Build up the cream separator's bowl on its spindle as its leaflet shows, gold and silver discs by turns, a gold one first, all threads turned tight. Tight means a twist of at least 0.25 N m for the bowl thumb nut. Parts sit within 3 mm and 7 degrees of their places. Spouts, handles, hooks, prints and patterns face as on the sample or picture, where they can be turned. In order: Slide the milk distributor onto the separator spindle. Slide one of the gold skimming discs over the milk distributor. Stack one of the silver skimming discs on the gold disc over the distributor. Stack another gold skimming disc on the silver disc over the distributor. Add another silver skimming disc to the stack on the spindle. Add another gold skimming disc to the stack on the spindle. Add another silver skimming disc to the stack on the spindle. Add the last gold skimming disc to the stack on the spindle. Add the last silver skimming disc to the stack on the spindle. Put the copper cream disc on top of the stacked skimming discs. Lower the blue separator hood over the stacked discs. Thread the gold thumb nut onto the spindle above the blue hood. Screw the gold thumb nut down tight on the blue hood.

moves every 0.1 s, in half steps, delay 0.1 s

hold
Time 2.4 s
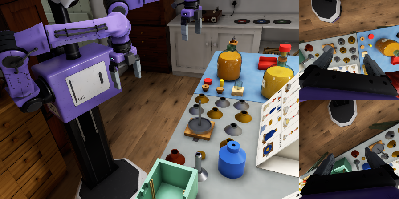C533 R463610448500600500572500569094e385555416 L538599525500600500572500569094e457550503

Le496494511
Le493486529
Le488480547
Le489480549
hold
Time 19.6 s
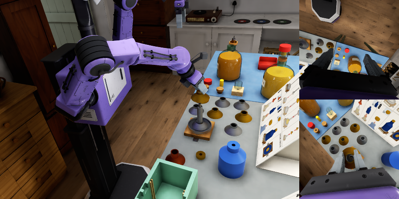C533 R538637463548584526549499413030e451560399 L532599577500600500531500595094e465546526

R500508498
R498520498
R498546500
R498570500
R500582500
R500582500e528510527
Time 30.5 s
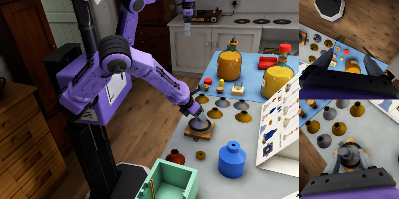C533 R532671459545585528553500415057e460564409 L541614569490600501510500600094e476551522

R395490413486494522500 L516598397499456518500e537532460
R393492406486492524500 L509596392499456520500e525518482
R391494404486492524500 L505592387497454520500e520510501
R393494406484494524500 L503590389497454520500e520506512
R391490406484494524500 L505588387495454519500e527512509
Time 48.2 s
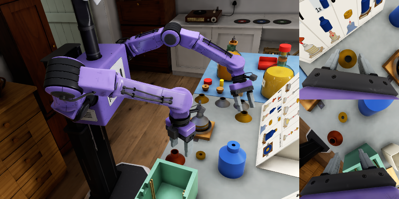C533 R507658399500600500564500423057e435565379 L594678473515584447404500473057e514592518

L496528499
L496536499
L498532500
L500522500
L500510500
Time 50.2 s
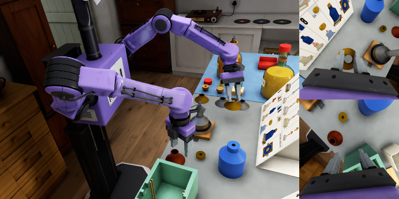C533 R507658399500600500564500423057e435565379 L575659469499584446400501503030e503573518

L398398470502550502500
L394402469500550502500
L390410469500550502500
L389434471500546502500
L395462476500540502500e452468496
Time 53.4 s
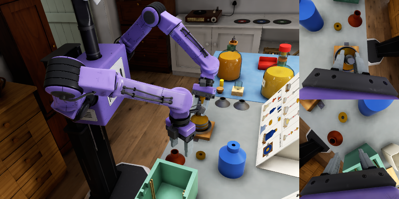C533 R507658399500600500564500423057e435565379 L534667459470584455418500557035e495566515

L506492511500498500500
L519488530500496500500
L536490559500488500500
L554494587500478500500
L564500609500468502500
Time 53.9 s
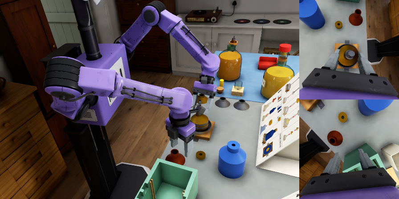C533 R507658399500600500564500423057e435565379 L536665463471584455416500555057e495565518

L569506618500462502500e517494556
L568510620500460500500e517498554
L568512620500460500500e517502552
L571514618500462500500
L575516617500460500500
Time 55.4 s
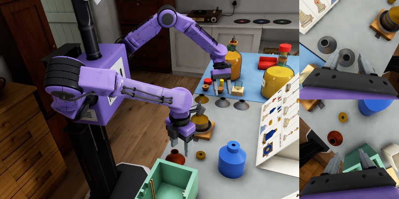C533 R507658399500600500564500423057e435565379 L576677508501584445400499497057e511577539

hold
hold
L500514498e504508490
L502526498500500498500
L502534498
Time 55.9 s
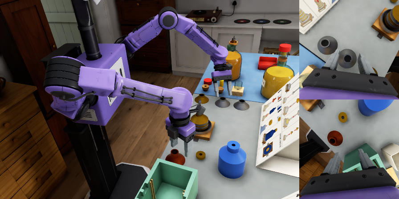C533 R507658399500600500564500423057e435565379 L576680507501584446400500497057e512579538

L502530498
hold
L500508500
hold
L498500500500500500460
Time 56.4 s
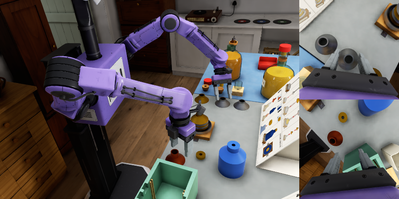C533 R507658399500600500564500423057e435565379 L577684507502584446400500497057e514581538

L498500500500500500460
L500500500500500500460
L500500500500500500490
L498496500500500500490
L493478493500502500490
L487452483500506500500
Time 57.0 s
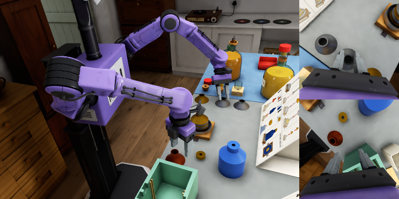C533 R507658399500600500564500423057e435565379 L577684507502584446400500497031e514581538

L474426465500514500500
L460408450500522500500
L448402438500528500500
L445400432500532500500
L443402429500532500500e451450469
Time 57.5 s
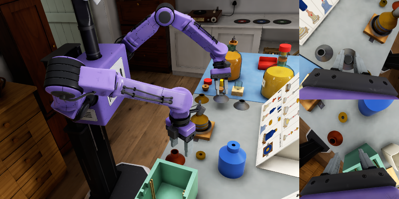C533 R507658399500600500564500423057e435565379 L571669499497584446400501507031e507571535

L444404427500532502500
L442408427500532502500
L438408424500534502500
L436410426500532500500
L432414425500532500500
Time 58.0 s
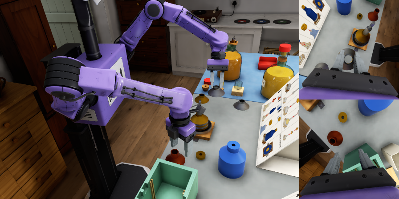C533 R507658399500600500564500423057e435565379 L558649484484584448405500530031e496562530

L426422424500532502500
L422434421500532502500e460478475
L424460424500530502500e465486469
L427486428500526500500
L439508443500518500500
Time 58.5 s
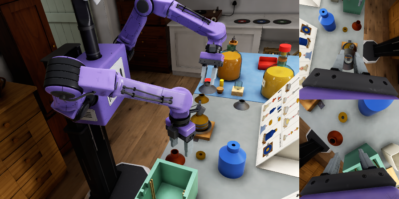C533 R507658399500600500564500423057e435565379 L543634468473584454414500551031e487556525

L455520458
L472522475
L484518485
hold
hold
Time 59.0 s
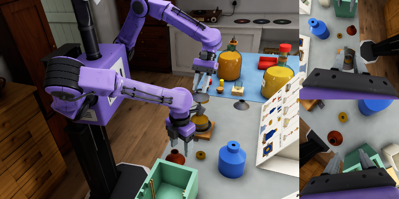C533 R507658399500600500564500423057e435565379 L534637459469584456419500558031e484556520

hold
L500500500
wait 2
L500508500
L500518498
L500544498
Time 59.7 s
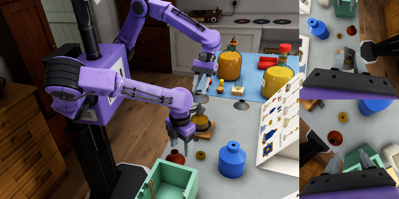C533 R507658399500600500564500423057e435565379 L533639458469584456418500558031e484556520

L500566500
L500578500
L500578500500500500500
L500568500e522524481
L500558502e519522483
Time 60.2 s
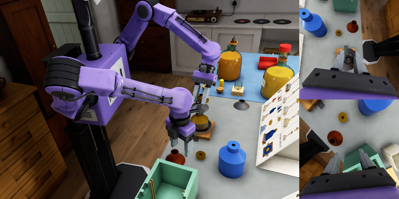C533 R507658399500600500564500423057e435565379 L534653458468584456419500558031e490561517

L498556502e517522483
L500554500
L500546500
L500532500
hold
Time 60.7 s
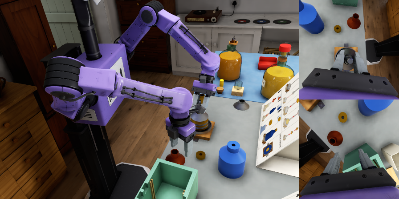C533 R507658399500600500564500423057e435565379 L534664458469584456419500558031e493565514

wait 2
R500500500
L500500500
hold
L500498500500500500526
L500496500
L497480495
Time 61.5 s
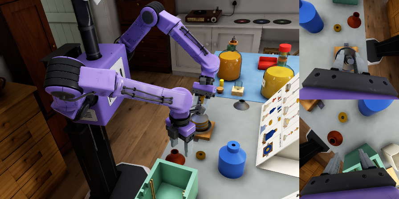C533 R507659399500600500564500423057e435565379 L533664458469584456419500558051e493565514

L492458488500498500500
L487426480500490500500
L485398471500482500500
L490388474500478500500e450452530
L500398486500480502500
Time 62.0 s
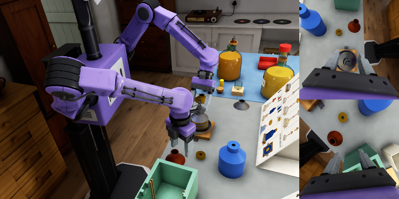C533 R507659399500600500564500423057e435565379 L532654455471584455416500554057e488560515

L515426507500482502500
L532456528500484502500
L548488553500482500500
L560516577498478500500
L566536599500472500500
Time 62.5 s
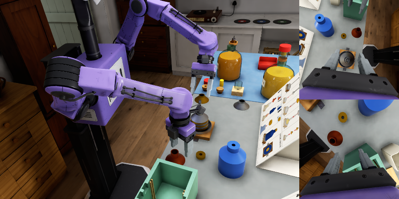C533 R507659399500600500564500423057e435565379 L537640459478584451409500540057e484555523

L564544613500470500500e526504539
L558548620500470500500e521504540
L548550622500470500500e521504542
L540556623500470500500
L531562623500470500500
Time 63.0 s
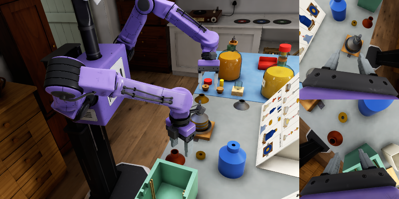C533 R507659399500600500564500423057e435565379 L549649483489584446402500520057e490556533

L523570622502470500500
L516576618502470500500
L507582611502470500500
L498588605500472500500e530524550
L492584590500476500500
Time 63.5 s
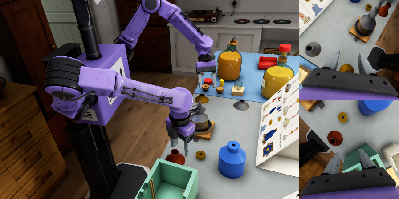C533 R507658399500600500564500423057e435565379 L554663506499584445400499500057e494558542

L488572571502484498500
L487552549502490498500
L489534529
L493518515
hold
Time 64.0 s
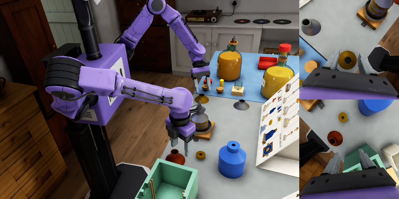C533 R507658399500600500564500423057e435565379 L552677520506584446401500488057e499563550

hold
hold
L500514500
L498528502
L498534502
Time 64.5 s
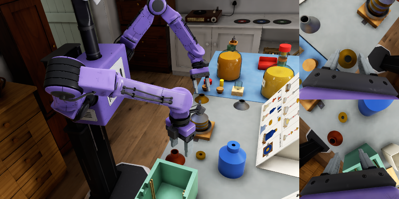C533 R507658399500600500564500423057e435565379 L551679521507584446401500488057e500563551

L498532502
hold
L500510500
L500502500
L500500500500500500460
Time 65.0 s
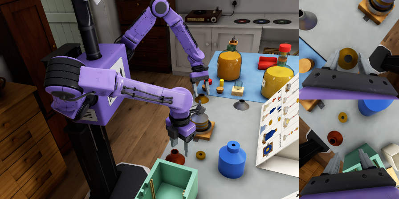C533 R507658399500600500564500423057e435565379 L551684521507584446401500488057e503567553

L500500500500500500460
L500500500500500500464
hold
L500496498
L498476489500502500500
L496452475500506500500
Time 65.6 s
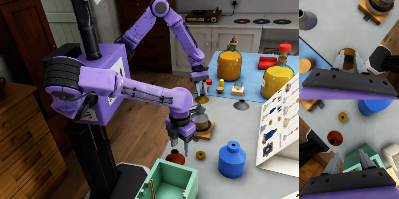C533 R507659399500600500564500423057e435565379 L551684521507584446401500488030e503567553

L492428452500516500500
L488416429500526500500
L485412410500534502500
L485414402500538502500e466470441
L487416398500538500500e470478442
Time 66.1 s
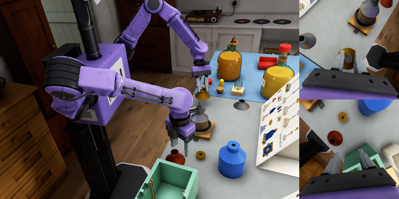C533 R507658399500600500564500423057e435565379 L549667506496584446400500506030e495558543

L488418396500538500500
L486418396498536500500
L483416400498536500500
L478410405498538500500
L473406410500538500500
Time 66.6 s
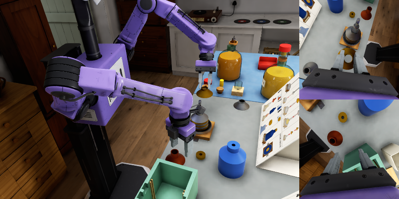C533 R507659399500600500564500423057e435565379 L546651486484584448405500530030e490556535

L466408413500536502500
L462418414500536502500
L458444417498532502500e491502468
L459472422498528500500
L465500433498518500500
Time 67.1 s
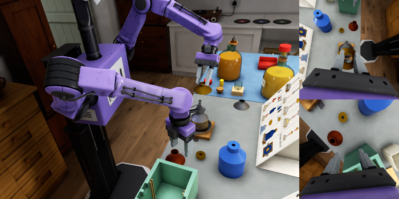C533 R507658399500600500564500423057e435565379 L539634468470584454416500554030e486554529

L473516447500510500500
L482522466
L489518480
hold
hold
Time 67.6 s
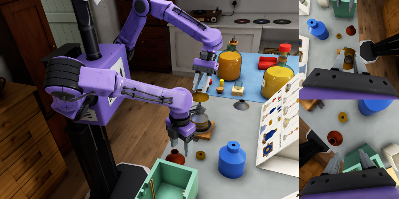C533 R507658399500600500564500423057e435565379 L534637459467584456419500559030e486556523

L498502500
hold
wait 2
L502506502
L502520502
L502550502
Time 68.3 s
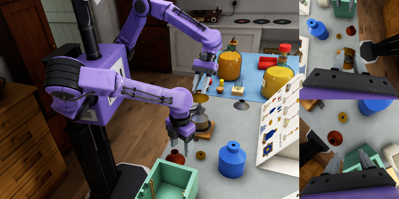C533 R507658399500600500564500423057e435565379 L533637459468584456419500559030e486556523

L502578500
L500590500
L500584500
L500574500e523526482
L500564500e522524481
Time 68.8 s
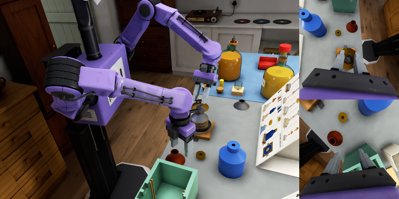C533 R507659399500600500564500423057e435565379 L534652459467584456419499559030e491561520

L500550500e517520485
L500536500e512514492
L500520502e507508495
hold
hold
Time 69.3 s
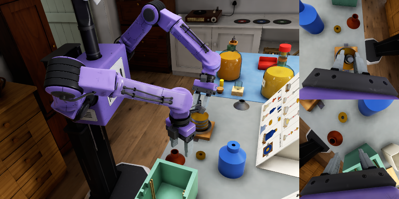C533 R507659399500600500564500423057e435565379 L534662459468584456419500559030e495565518

hold
L500496500500500500527
L502492502
L510474514500498500500
L519458530500492500500
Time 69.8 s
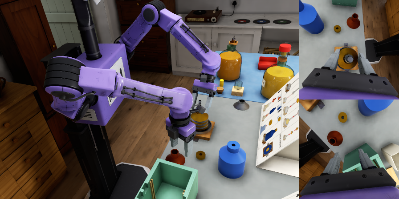C533 R507659399500600500564500423057e435565379 L534662459468584456419500559057e495564518

L535448555500482500500
L548450573500470500500
L562470588500462500500
L574494590500456500500e507494542
L588514586500454500500e523510532
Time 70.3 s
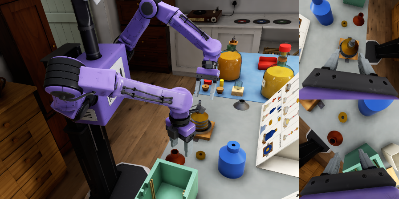C533 R507658399500600500564500423057e435565379 L543653472476584451410500544057e493559526

L602524581500454500500e534522526
L611524574500454500500e541530523
L616522571500454500500e543536522
L618522569500454498500e544540518
L618526567500452498500
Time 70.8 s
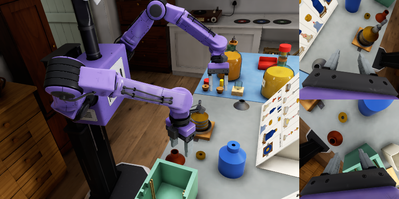C533 R507659399500600500564500423057e435565379 L565657489493584446401499511057e499564532

L616538555500452498500
L614554542500452498500
L610570523500454498500
L602578512500456498500
L579572500500468498500
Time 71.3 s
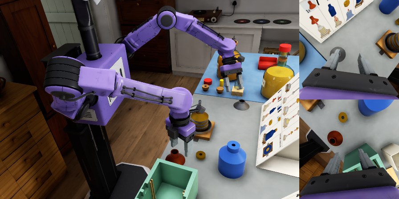C533 R507658399500600500564500423057e435565379 L591669499513584447403499474057e512580533

L558558494500480498500
L536540492
L521524494
L509512495
L505504497500500500500
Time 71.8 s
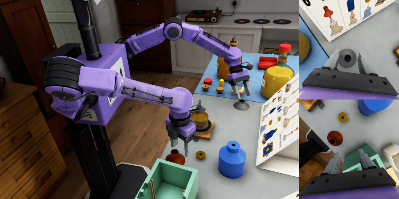C533 R507658399500600500564500423057e435565379 L600678498518584449406500466057e517589532

hold
L500500498
hold
hold
L498514500
L496526499
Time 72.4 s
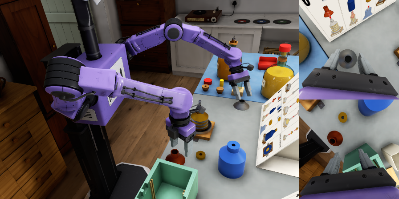C533 R507658399500600500564500423057e435565379 L600678498518584449406500466057e517591532

L496534499
L498532500
L500520500
hold
hold
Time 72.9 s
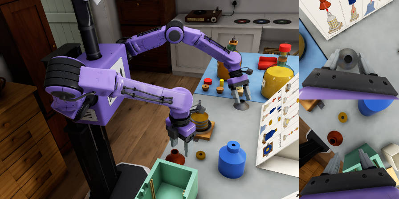C533 R507659399500600500564500423057e435565379 L600684497518584449406500466057e518594532

L500500500500500500460
L500500500500500500460
L500500500500500500460
L498500500500500500468
L498496498
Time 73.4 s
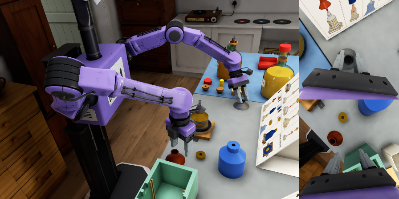C533 R507658399500600500564500423057e435565379 L600684497518584449406500466031e518594532

L489478492500502500500
L476454484500508500500
L453428469500520500500e468432484
L431410455500534500500e462422483
L414404446500542500500
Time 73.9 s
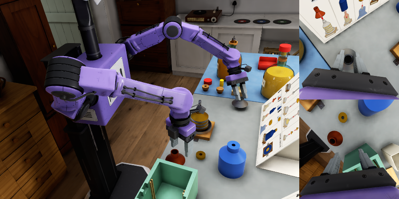C533 R507659399500600500564500423057e435565379 L595676494515584447404500472031e516588531

L407406441500548500500
L403410438500548500500
L401414438502548502500
L398416433500548502500
L398418433500548502500
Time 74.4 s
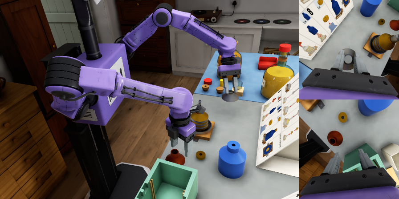C533 R507659399500600500564500423057e435565379 L575657482498584446400501505031e506571528

L400414436500550500500
L401412438500550500500
L400412442500548502500
L398418444500548502500e452466485
L397442448500544502500
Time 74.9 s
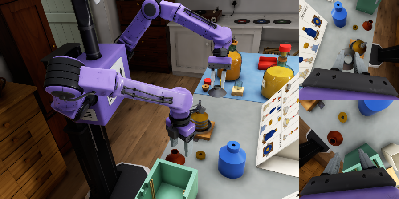C533 R507659399500600500564500423057e435565379 L552637467478584450409501542031e493559526

L399470450500540502500
L413500461500530502500
L434518470500518500500
L458524483500510500500
L475518490
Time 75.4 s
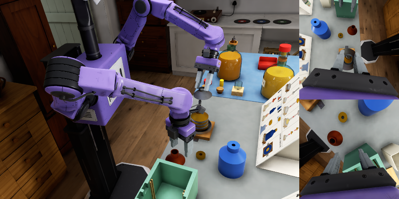C533 R507659399500600500564500423057e435565379 L536635460468584456419500559030e487556523

L487510496
L494504497
hold
hold
hold
L500508500502500502500
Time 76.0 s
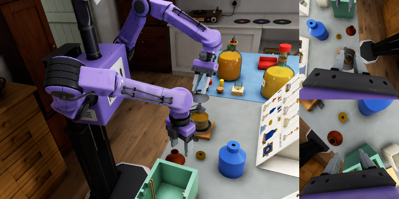C533 R507658399500600500564500423057e435565379 L533637458468584456420500560030e486556522

L500520500
L500546500501500504500
L500570500
L500582500
L500580500
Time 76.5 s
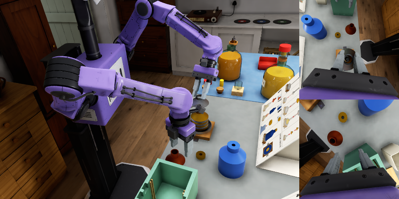C533 R507658399500600500564500423057e435565379 L533647458465583457420498560030e490560520

L500570502500498498500e518524481
L500558502
L500542502
L500528500
L500516500
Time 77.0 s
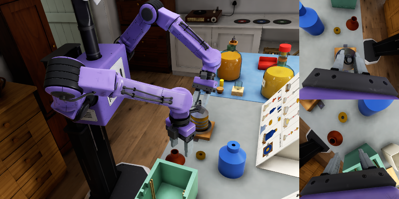C533 R507658399500600500564500423057e435565379 L533659458466584457420499560030e493563517

hold
hold
hold
R495498517 L498496500500500500526
R492502535 L502492502
R486520558e517488521 L511482516
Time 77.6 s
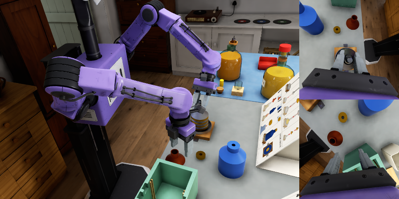C533 R507658400500600500564500423057e435565380 L533660458467584457420499560036e494564517

R484542570 L524472537502498498500
R481564574 L544466562509496493500
R482572570 L558464585516492489500
R483568552 L566468601523490484500
R488552534500498500500 L569470607523488482500e481482507
